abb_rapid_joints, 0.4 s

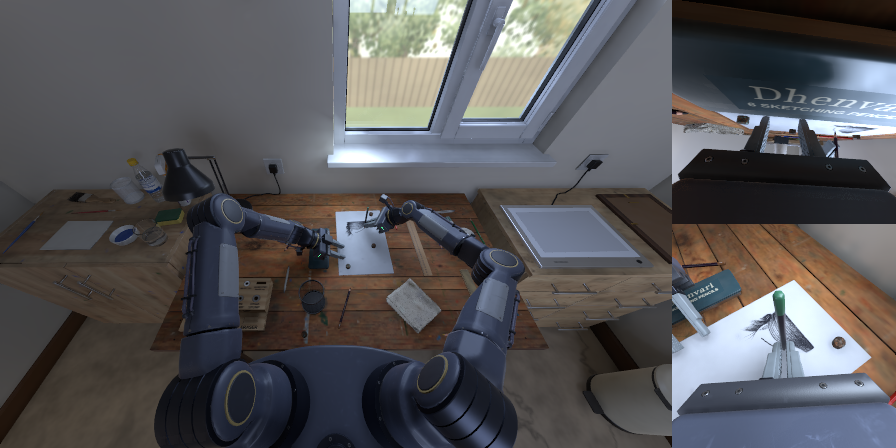R joints 39 87 65 62 -57 45 -57, 671 -138 38, 32 63 -71, 89 -46 0, 7. L joints 6 73 7 78 44 38 51, 545 -22 18, 3 -79 -61, 100 4 0, 40. Torso joints 521. Base. Head 0 50. Camera 50 0 780, 64 0 -77, 0 -100 0
T_ROB_R: MoveAbsJ [39.0,86.7,64.6,62.3,-56.5,45.1,-56.6], vmax, fine, tool0;
T_ROB_R: g_MoveTo 6.7;
T_ROB_L: MoveAbsJ [6.1,73.1,7.1,77.9,44.1,38.0,50.5], vmax, fine, tool0;
T_ROB_L: g_MoveTo 40.4;
Set_torso [520.6];
Set_base [0.0,0.0,0.0];
Set_head [0.0,49.9];

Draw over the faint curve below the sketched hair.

T_ROB_R: MoveAbsJ [36.4,89.2,67.7,52.7,-53.6,53.6,-67.5], vmax, fine, tool0;
T_ROB_R: g_MoveTo 0.0;
T_ROB_L: MoveAbsJ [6.0,73.3,7.0,77.9,44.1,37.7,50.5], vmax, fine, tool0;
